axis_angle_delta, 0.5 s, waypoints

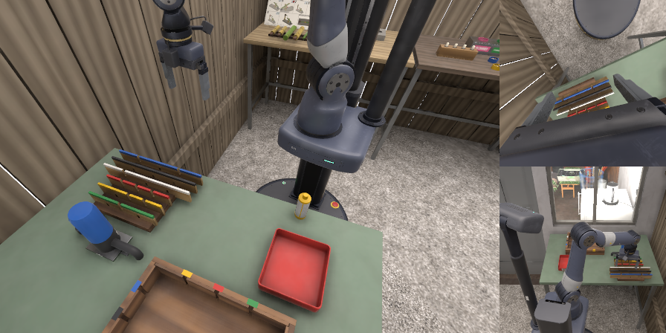R 322 -312 265, 0 0 -100, 0 100 0, 110. Base. Camera 757 143 590, -60 -35 -72, -51 86 0

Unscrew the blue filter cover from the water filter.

position: 0.0 0.0 0.0
base: 5.3 -7.5 6.5
